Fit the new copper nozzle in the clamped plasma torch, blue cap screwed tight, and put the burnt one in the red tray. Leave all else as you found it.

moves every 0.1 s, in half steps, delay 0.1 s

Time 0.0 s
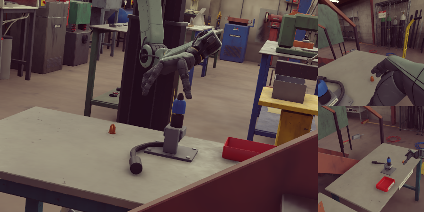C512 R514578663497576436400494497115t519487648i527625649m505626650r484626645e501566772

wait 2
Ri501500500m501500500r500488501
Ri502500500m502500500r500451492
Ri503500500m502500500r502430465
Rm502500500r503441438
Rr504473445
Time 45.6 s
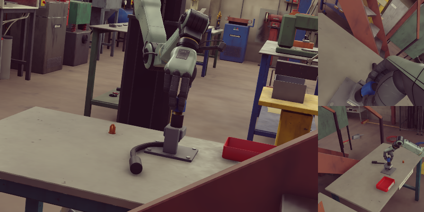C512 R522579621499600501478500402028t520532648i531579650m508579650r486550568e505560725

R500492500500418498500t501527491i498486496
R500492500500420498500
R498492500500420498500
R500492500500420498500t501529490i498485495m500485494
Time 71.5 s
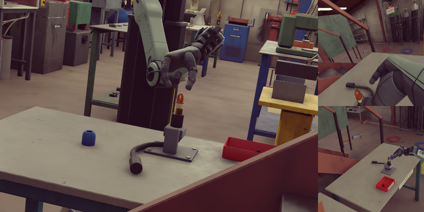C512 R520567635510563423401500488025t519526649i520587651m508552590r487548579e510580749

Rt500469499i509532499m497544555
Rt500469497i508526497m500567547
Ri506515497m502550523
Rm503529503
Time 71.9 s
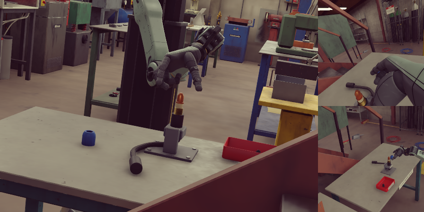C512 R520567635510563423401500488102t519491649i528621650m506605649r487548579e510580749

Rm501513500
Ri501501500
Rt500505501i500497501m500498500
R498498506502498502500t500509501i500492501m500491500
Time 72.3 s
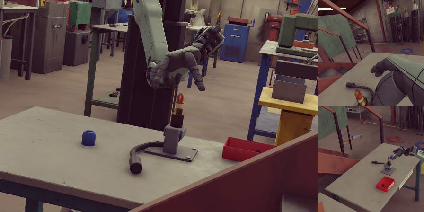C512 R520567635510563423401500488115t519487647i531626649m508625650r487548579e510580749

R495496514504496506500t500511501i500489501m500489500
R485494521507494510500t500511500i500490500m500489500
R472492524511490513500t500511500i500490500m500489500
R453494515515486515500t500511500i500490500m500489500
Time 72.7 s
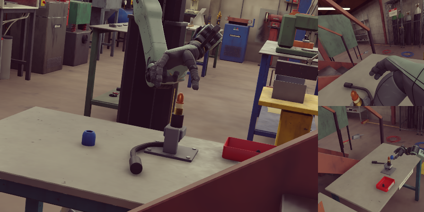C512 R518566638509567426401495484091t520501649i530612650m508611650r487548579e509581751

R438502502519484517500t500511500i500490500m500489500
R433508489521482519500t500511500i500490500m500489500
R433510481521482521500t500511500i500490500m500490500
R434512474519480519500t500503500i500491500m500495500
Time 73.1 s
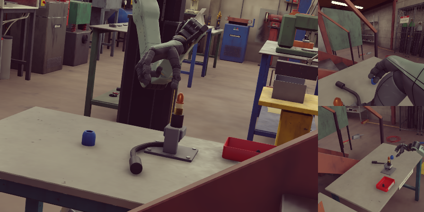C512 R505567639508578438406486470064t520514649i530599650m508597650r487548579e503582750

R436516470521478519500t500502500i500496500m500497500
R436518468521478517500t500502500i500497500
R436520468521478515500t500499500
R440522468521478515500t500504499i500496499m500497499r500500499
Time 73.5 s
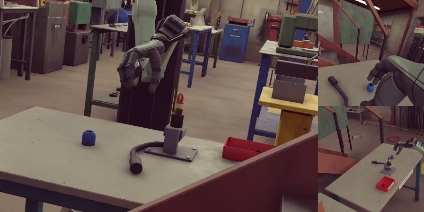C512 R491572633506588453415480452055t520518649i530592650m508592650r487548579e496581745

R442522466521476515500t500502500i500500499m500499500r500500501
R441526464521476513500i500501500m500501500
R443528464521476511500m500501500r500500501
R445532464521476511500
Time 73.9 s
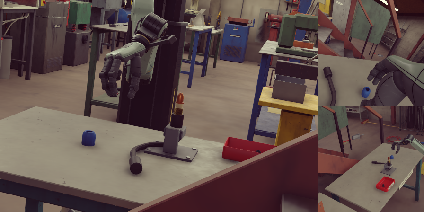C512 R477577626504595469427482434052t520520649i530592650m508592650r487548580e488577739

R447534464521476509500
R450540465521474507500
R454544467521474507500
R462548473521476507500
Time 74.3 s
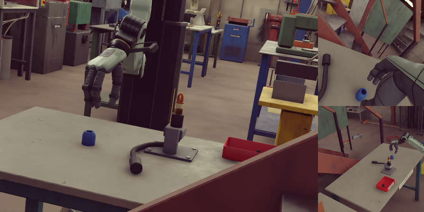C512 R466586618502599487443490419052t520520649i530592650m508592650r487548580e481571731

R475548480518480505500
R487540489512486501500
R496526494506490502500
R500512498
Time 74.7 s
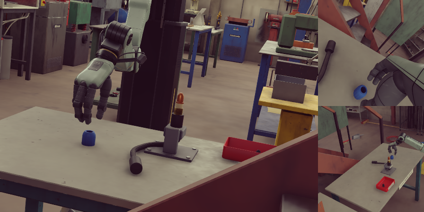C512 R461595615500600499455499411052t520520649i530592650m508592650r487548580e476566726

R500504500500498500500
hold
hold
R500508496500498500500
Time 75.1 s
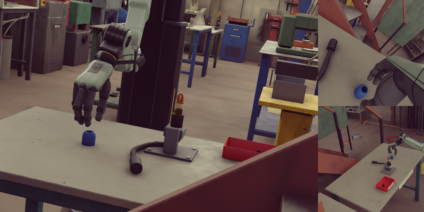C512 R461596615500600500456500410052t520520649i530592650m508592650r487548580e476565726

R499520492500492500500t500502500i500498500m500499500
R499532490500486500500t500505500i500495500m500496500
R497540488500482500500t500505500i500495500
R497542490500482500500t500505500i500494500m500496500
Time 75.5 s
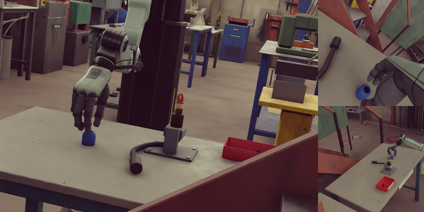C512 R460602613500600500463500407047t520523649i530589650m508589649r487548580e475565726

R500538494500484500500t500504500i500494500m500496500
R500530498500488500500t500504500i500494500m500496500
R500520500498490500500t500504500i500494500m500496500
R500510500t500504500i500494500m500496500
